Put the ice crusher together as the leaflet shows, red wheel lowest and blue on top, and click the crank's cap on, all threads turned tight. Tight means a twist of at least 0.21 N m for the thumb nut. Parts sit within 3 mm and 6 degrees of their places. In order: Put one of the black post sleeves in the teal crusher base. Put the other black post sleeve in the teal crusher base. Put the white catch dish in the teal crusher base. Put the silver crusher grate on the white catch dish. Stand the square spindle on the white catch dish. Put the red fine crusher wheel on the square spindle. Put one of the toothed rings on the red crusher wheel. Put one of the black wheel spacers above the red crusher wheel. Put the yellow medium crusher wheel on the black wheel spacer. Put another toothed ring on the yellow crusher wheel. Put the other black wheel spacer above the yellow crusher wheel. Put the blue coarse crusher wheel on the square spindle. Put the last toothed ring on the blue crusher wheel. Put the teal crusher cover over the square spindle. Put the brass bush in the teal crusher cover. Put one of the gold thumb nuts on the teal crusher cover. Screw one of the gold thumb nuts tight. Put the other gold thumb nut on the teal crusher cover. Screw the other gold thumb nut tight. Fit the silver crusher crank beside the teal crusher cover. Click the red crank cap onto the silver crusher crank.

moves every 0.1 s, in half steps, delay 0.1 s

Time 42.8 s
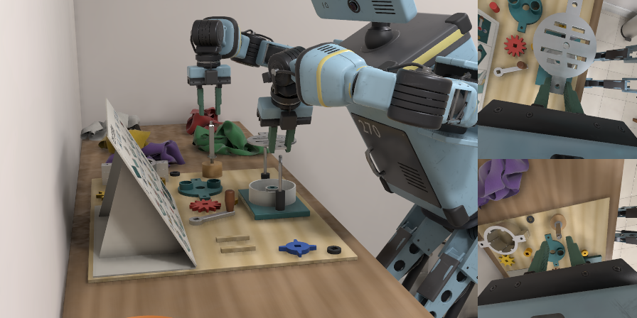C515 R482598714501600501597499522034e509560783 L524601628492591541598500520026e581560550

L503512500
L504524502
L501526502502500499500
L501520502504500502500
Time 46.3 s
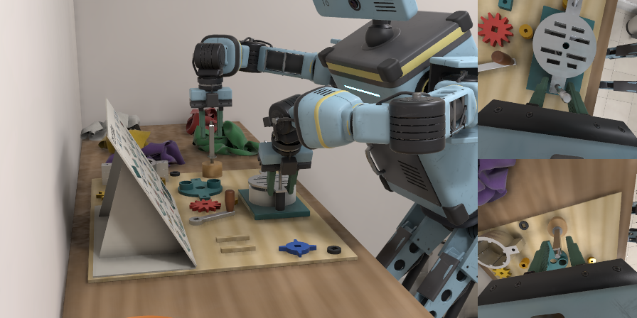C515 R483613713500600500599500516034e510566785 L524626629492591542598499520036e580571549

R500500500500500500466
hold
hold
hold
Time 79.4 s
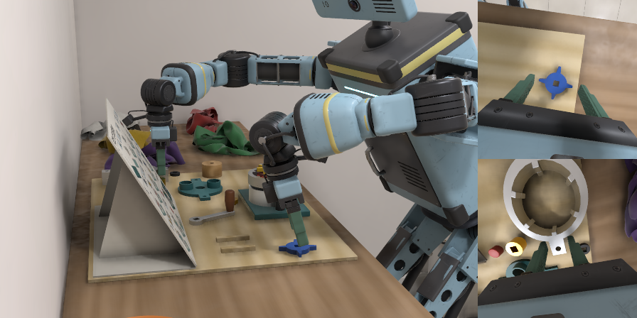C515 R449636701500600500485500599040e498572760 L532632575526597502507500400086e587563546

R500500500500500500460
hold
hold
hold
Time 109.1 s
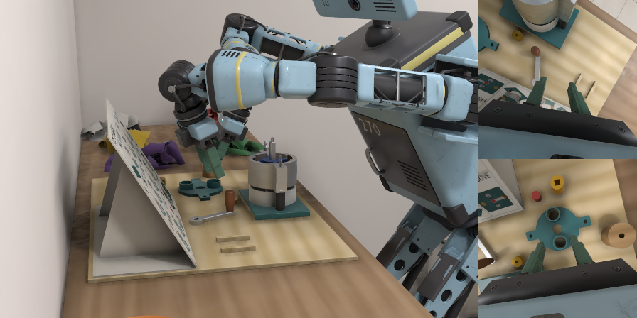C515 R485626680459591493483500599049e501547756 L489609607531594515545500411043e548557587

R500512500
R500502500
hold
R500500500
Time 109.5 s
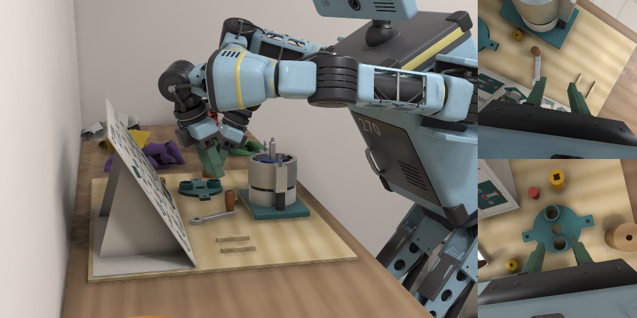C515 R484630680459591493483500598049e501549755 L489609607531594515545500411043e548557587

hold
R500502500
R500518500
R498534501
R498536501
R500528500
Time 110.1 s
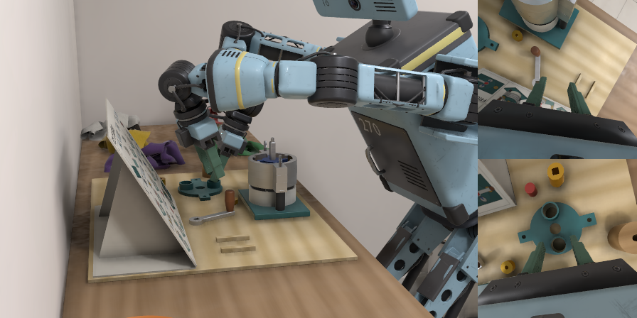C515 R484634680459591493483500599049e500551755 L489609607531594515545500411043e548557587

R500520500
R500512500
hold
hold
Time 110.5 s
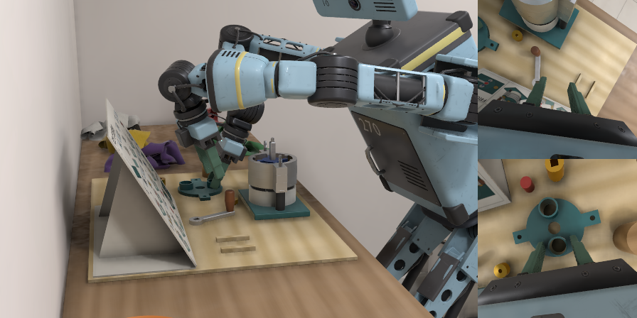C515 R484638680459591493483500598049e499554754 L489609607531594515545500411043e548557587

R500500500502500499460
R500500500502500499460
R498500501500500500460
R500500500498500501464
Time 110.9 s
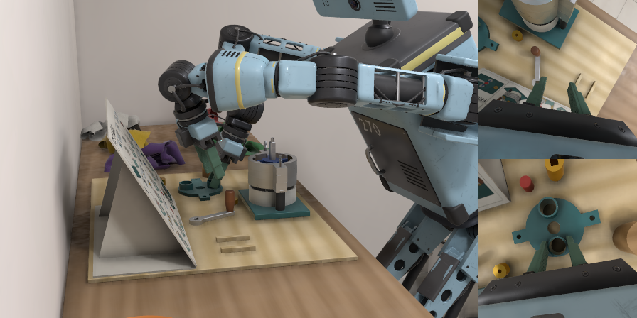C515 R484638680459591493483500599035e499554754 L489609607531594515545500411043e548557587

hold
R500500500
hold
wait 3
R500466500e508472507
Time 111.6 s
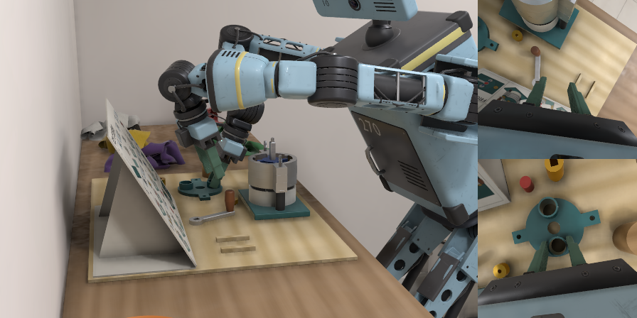C515 R484638680459591493483500598035e499554754 L489609607531594515545500411043e548557587

R502428499
R513400490
R528392481
R548396467
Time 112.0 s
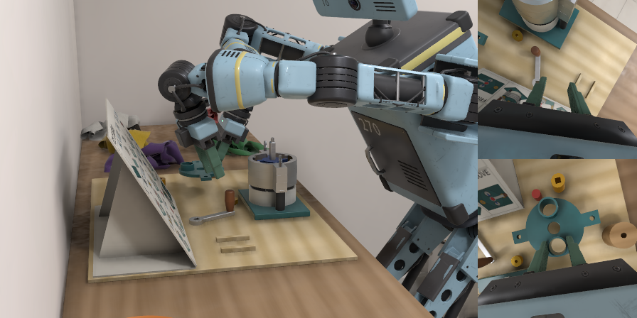C515 R486622679459591493483500599035e502547756 L489609607531594515545500411043e548557587

R565410454e519440456
R580422440e521438434
R590428433e515458426
R592432433e513474420
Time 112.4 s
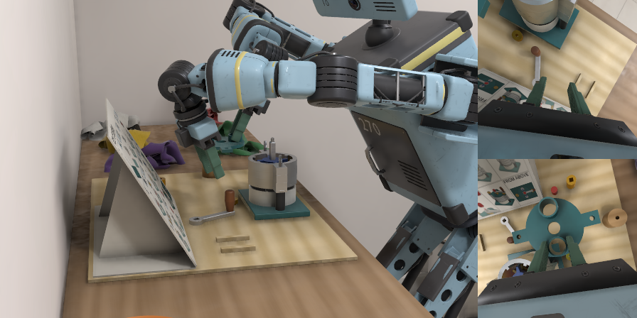C515 R501603668459591493483500599035e506534747 L489609607531594515545500411043e548557587

R592432433e515482416
R592430433e519482413
R589440435e529474416
R570474450e530478430
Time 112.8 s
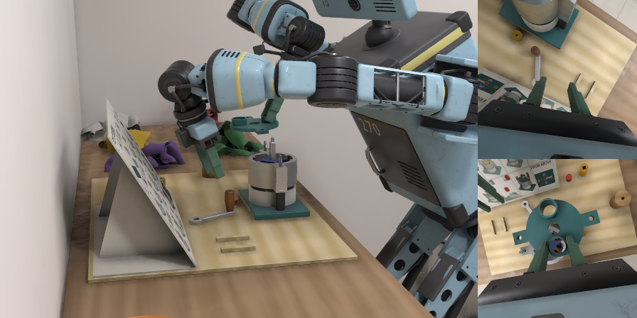C515 R521589654459591493483500599035e509529729 L489609607531594515545500411043e547557587

R546510468e517496450
R521532484e504508469
R505536494
R500526500
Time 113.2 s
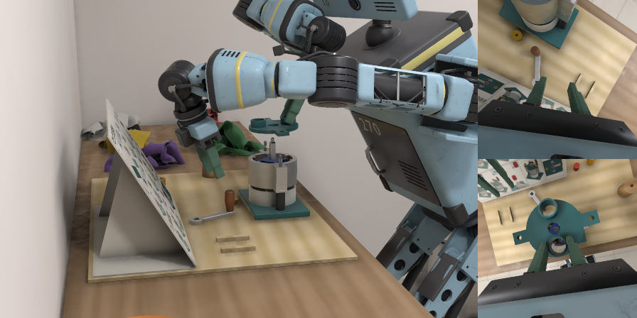C515 R529591648459591493483500599035e513527718 L489609607531594515545500411043e548557587

R500510500
R500502500
hold
hold
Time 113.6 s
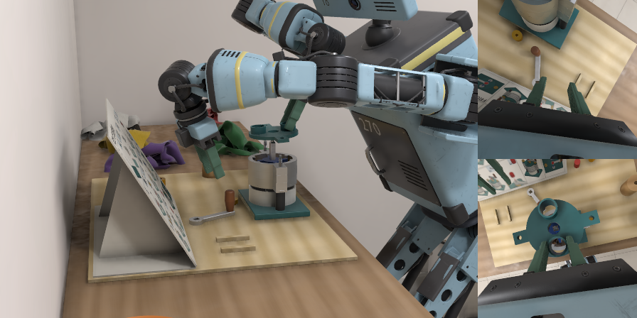C515 R529594648459591493483500599035e512528717 L489609607531594515545500411043e548557587

hold
R500508500500502503500
R500518500499502506500
R500524500499502506500
R498524501499502506500
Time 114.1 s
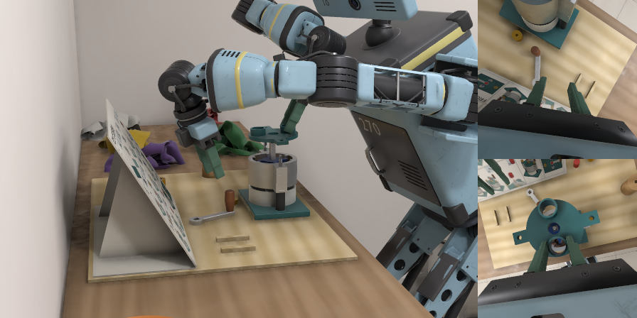C515 R529596648457590493484500599035e512529716 L489609607531594515545500411043e548557587

R498522501
R498520501501502504500
R500518500
R502516499498500504500
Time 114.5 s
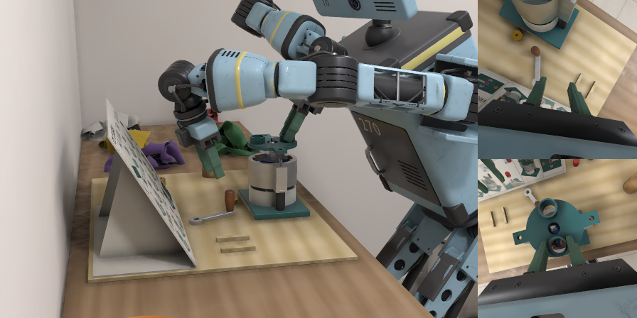C515 R529601648455589493485500599035e512531713 L489609607531594515545500411043e548557587

R502516503493500508500
R504514505488500511500
R504508502490500510500
R501504502e506492498
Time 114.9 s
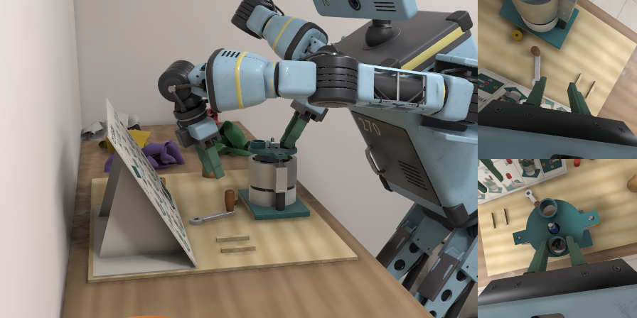C515 R529605648450586489485504599035e512531712 L489609607531594515545500411043e548557587

hold
R501498502500500500500
hold
hold
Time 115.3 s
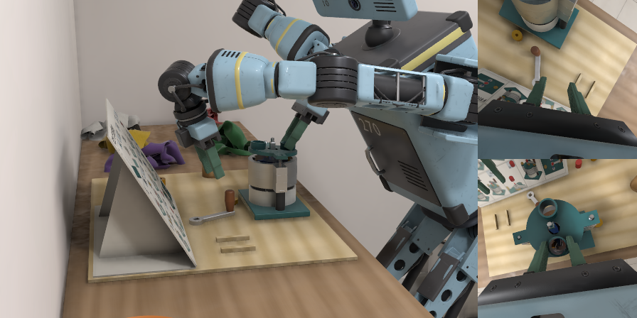C515 R529605648448585487485505599035e513530712 L488609607531594515545500411043e548557587

R501500502
R502504503
R502508503
R502512503
R501510502506500495500
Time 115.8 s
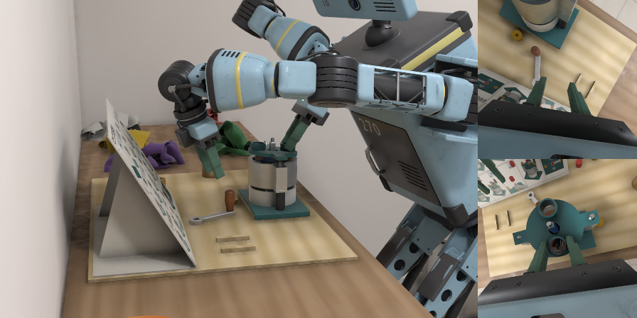C515 R529606648448584487485506599035e513531712 L489609607531594515545500411043e548557587

R500506500510500493500
R500502500508500491500
R499500498507500492500
R499500498505500494500
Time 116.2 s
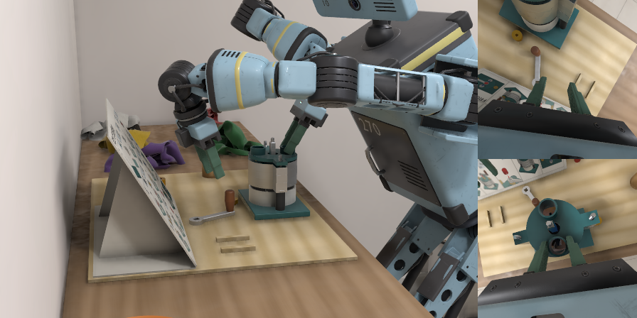C515 R529608648453588491485501599035e512533711 L489609607531594515545500411043e548557587

R500498500502500499500
hold
hold
R500502500500500500510
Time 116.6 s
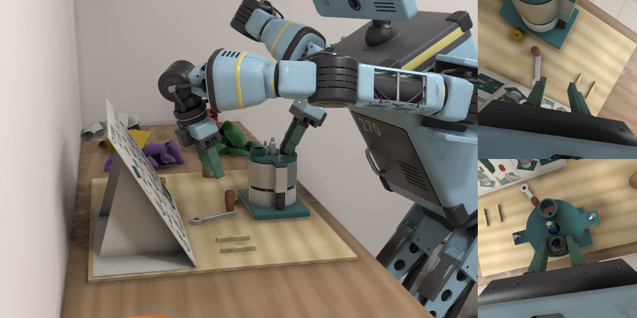C515 R529608648454589493485500599035e511533711 L489609607531594515545500411043e548557587

R499504498
hold
R500502500
hold
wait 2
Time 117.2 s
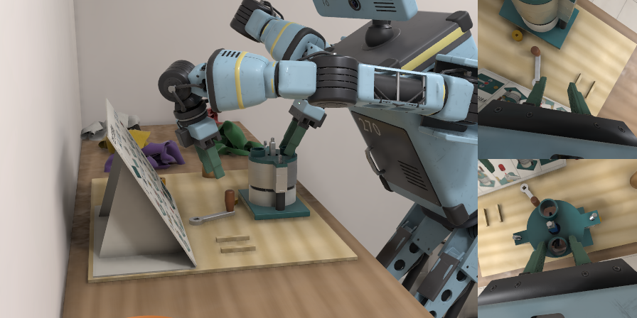C515 R529608648454589493485500599045e511534711 L489609607531594515545500411043e548557587

hold
R501470502
R501438502
R491420504e511462532
R477426510e507468540
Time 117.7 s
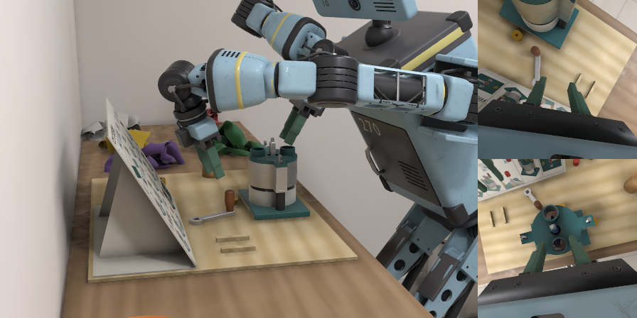C515 R529600648454589493485500599045e512531713 L489609607531594515545500411043e548557587

R453456518500504500500e492488546
R432490526502508499500e479510548
R412522536500508497500e470526557
R400544540499508498500
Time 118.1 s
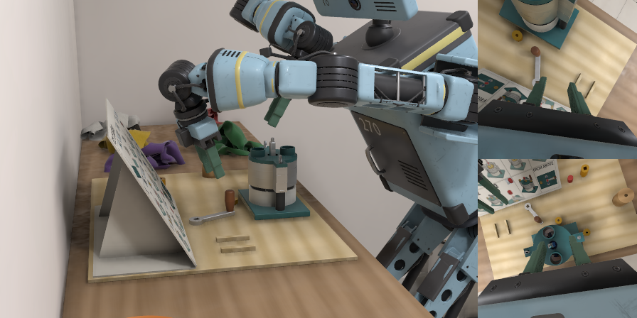C515 R517592653455589495488500599045e511528723 L489609607531594515545500411043e548557587

R397554543499508498500
R397556543502508499500
R394554542502508499500
R396554541500508500500e483538548
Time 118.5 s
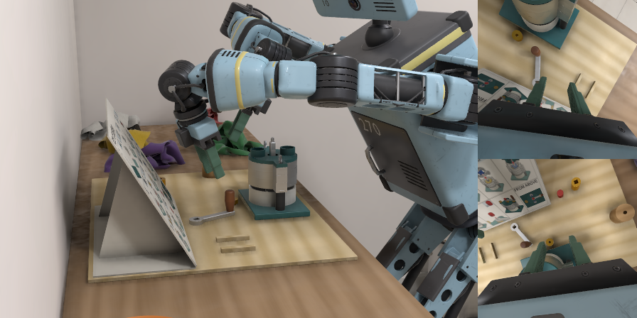C515 R495604662456590498494499600045e504537736 L489609607531594515545500411043e548557587

R397554543500508500500e487536542
R397554543499508498500e488540537
R396552541499508498500
R396552541500508500500
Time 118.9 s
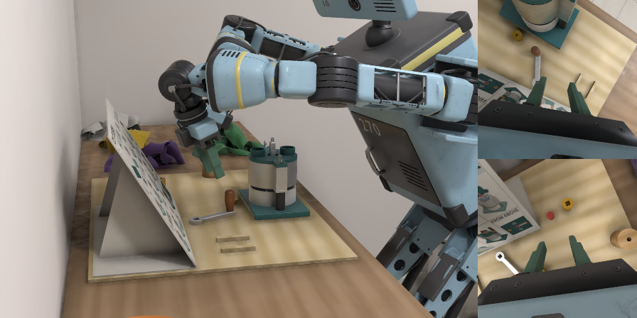C515 R472616671457590500500500600045e500546745 L489609607531594515545500411043e548557587

R406548538500508500500
R420542533500506500500
R440530523500504500500
R459520516500502500500
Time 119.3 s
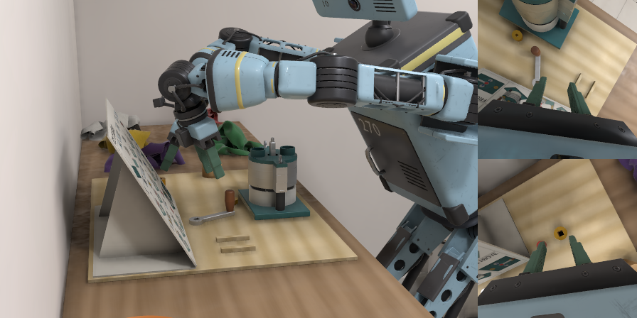C515 R453626679458591503505499600045e498555749 L489609607531594515545500411043e548557587

R479510506
R491504502498502501500
hold
R500500500500500500500
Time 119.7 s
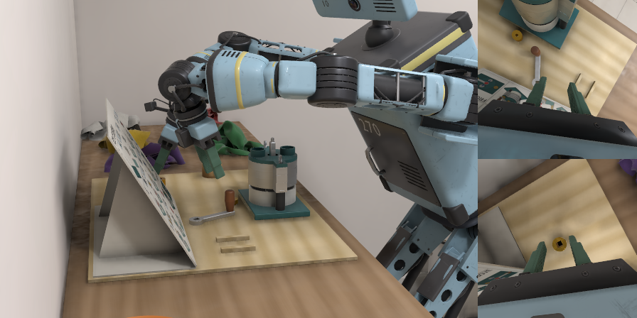C515 R449629681458591503507500600045e498558749 L489609607531594515545500411043e548557587

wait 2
R500520500e499502496
R498538501
R498542501
R498534501
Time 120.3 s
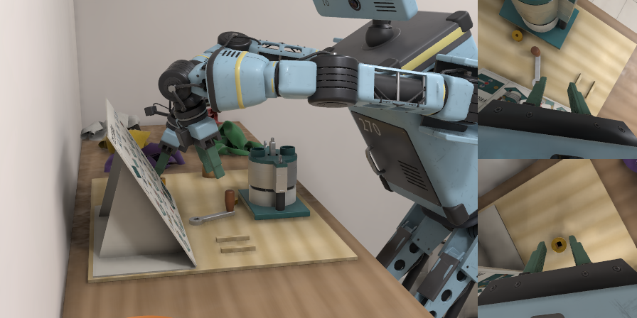C515 R449633681458591503506500600045e497559748 L489609607531594515545500411043e548557587

R500522500
R501512502
R501506502
hold
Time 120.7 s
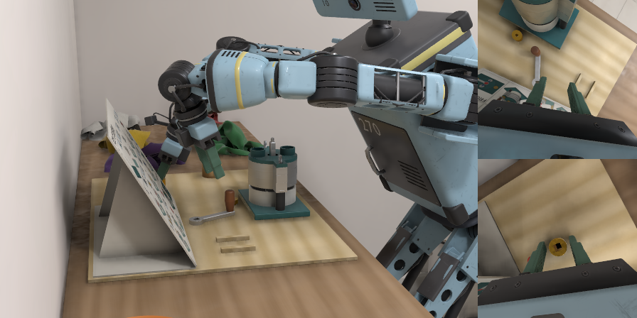C515 R449638681458591503506500600045e497562748 L489609607531594515545500411043e548557587

hold
R500500500500500500460
R500500500500500500460
R500500500500500500462
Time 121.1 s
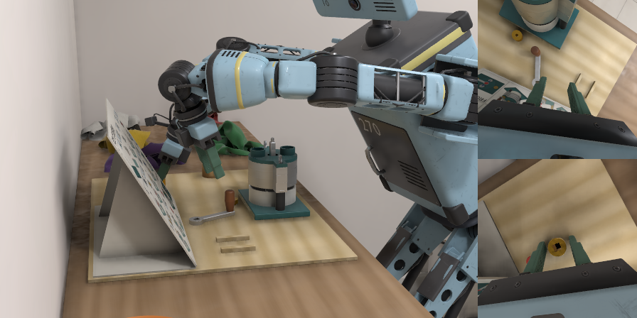C515 R449638681458591503506500600038e497562748 L489609607531594515545500411043e548557587

hold
hold
hold
R516476491
R538450481
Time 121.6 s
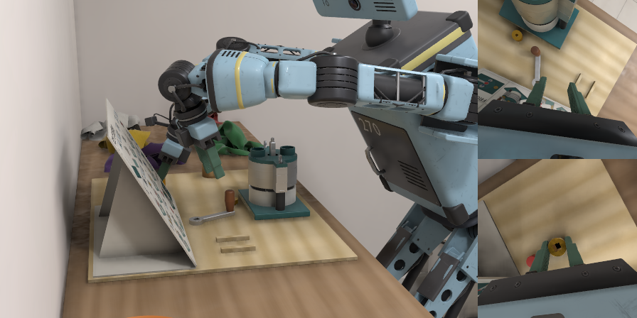C515 R449638681459591503506500600030e497562748 L489609607531594515545500411043e548557587

R568432467e508452494
R594432455500498500500
R606430448
R609432448502498499500
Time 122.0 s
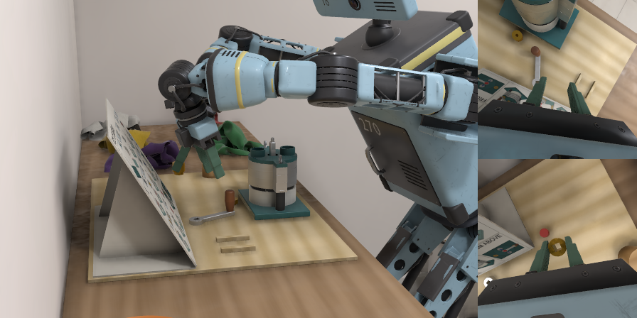C515 R465624673458591502506500600030e498554746 L489609607531594515545500411043e548557587

R607432449e515448456
R606432448500498500500
R608432447500496500500
R609432448
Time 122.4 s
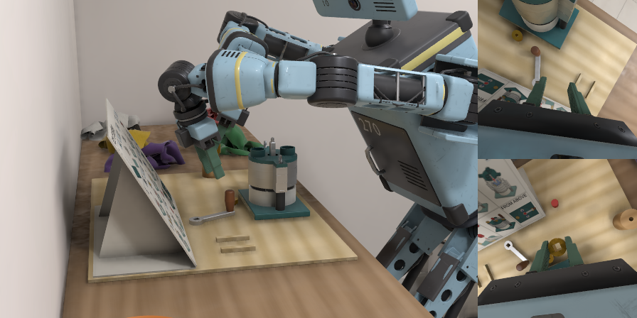C515 R488609662458591502504500600030e501543737 L489609607531594515545500411043e548557587

R607432449500498497500e530452437
R606432448e536450435
R598438451500498500500e538456437
R584450459e536464445
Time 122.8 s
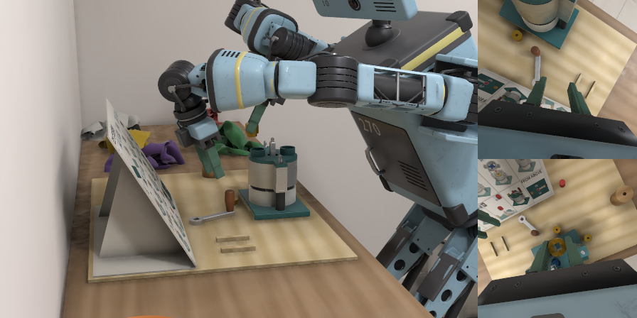C515 R511594651458591501502500600030e507533724 L489609607531594515545500411043e548557587

R552486476500498500500
R520516490
R503522498
hold
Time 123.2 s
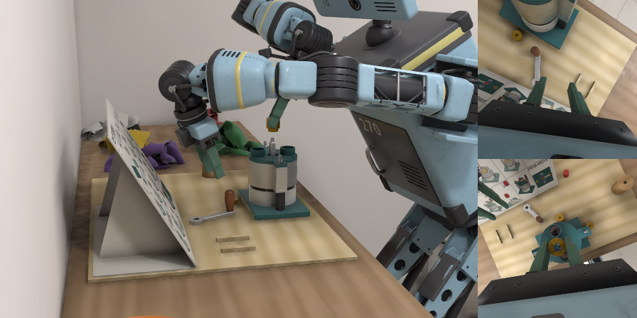C515 R520592646458591501501500600030e512529716 L489609607531594515545500411043e548557587

R500502500
hold
R500500500
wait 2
R500508500500502500500
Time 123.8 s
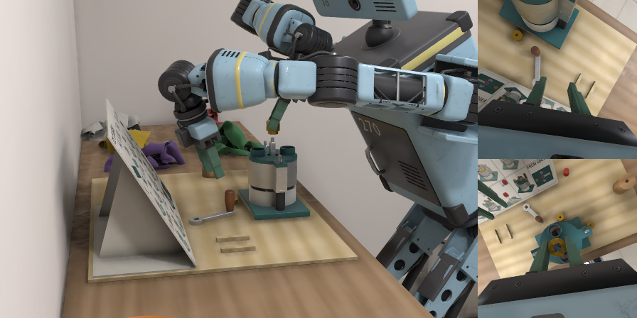C515 R520593646458591501501500600030e512530715 L489609607531594515545500411043e548557587

R498518501500504500500
R497518500
R499516498
R500514500
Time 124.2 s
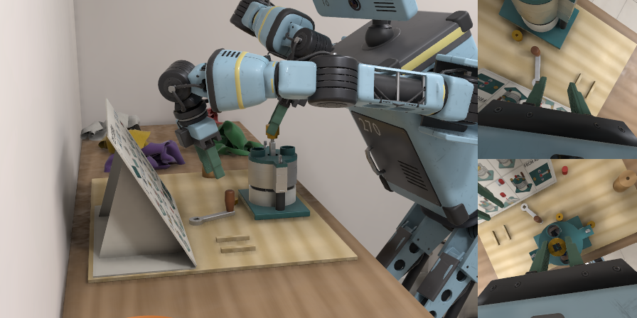C515 R520596646458591502503500600030e511531715 L489609607531594515545500411043e548557587

R501514502
R500512500
R500508500
R500504500
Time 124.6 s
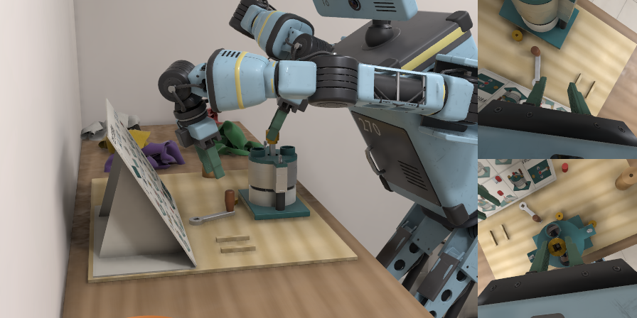C515 R520599646458591501503500600030e510533714 L489609607531594515545500411043e548557587

hold
hold
hold
R501516502
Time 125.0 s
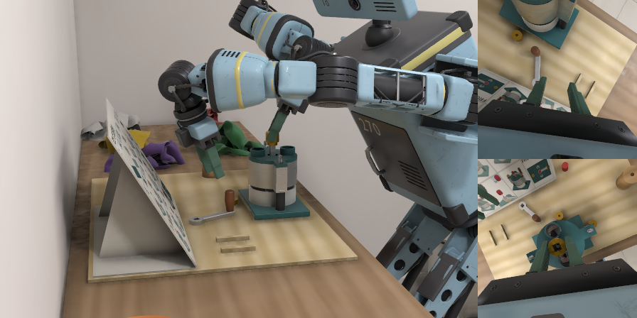C515 R520600646458591501503500600030e510533714 L489609607531594515545500411043e548557587

R501532502e498510491
R501534502e498510491
R502524499
R502518499
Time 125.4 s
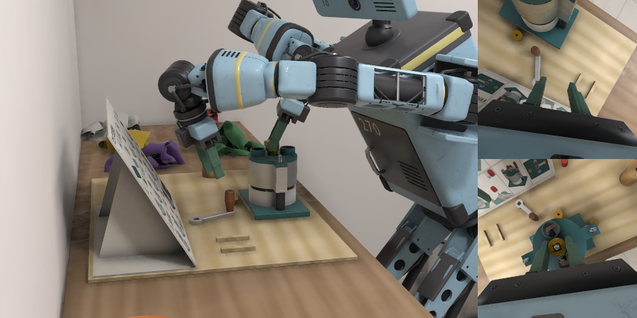C515 R520606647458591501503500600030e510535713 L489609607531594515545500411043e548557587

R500512500
hold
hold
R501500502
hold
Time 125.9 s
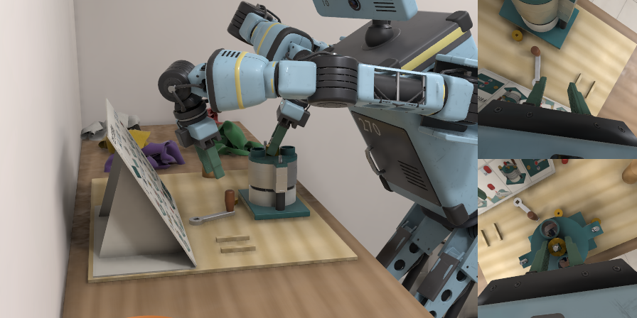C515 R520608646458591501503500600030e509536712 L489609607531594515545500411043e548557587

R500500500500500500511
R500502500
R500504500
R500504500
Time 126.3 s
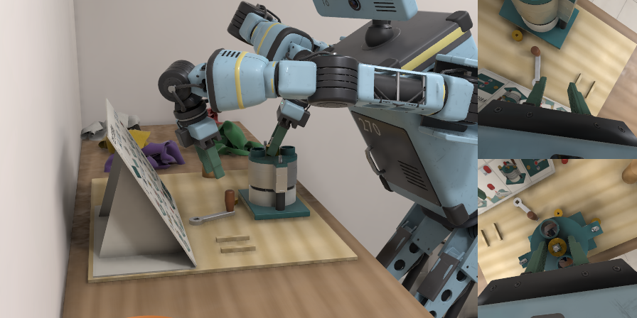C515 R520608647458591501503500600041e509537712 L489609607531594515545500411043e548557587

hold
hold
R500474500 L507512530
R499446506500496500500 L514526562
R496436521502482499500 L520536590e496502505
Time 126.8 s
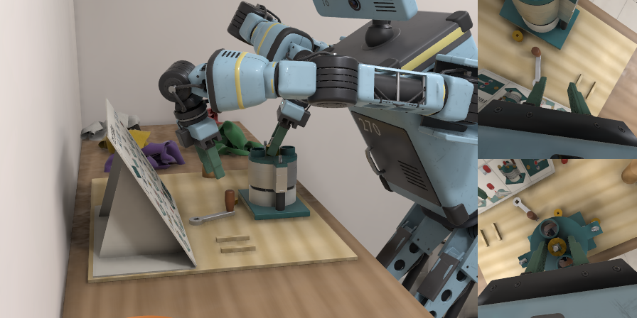C515 R520607647458591501503500600041e509536712 L489610609531594515545500411043e548557586

R490446540500464497500 L523542608e492504516
R484472565501436494500 L525546616e488510527
R478498584502414493500 L524548615e485512536
R479510588502410493500 L518540597
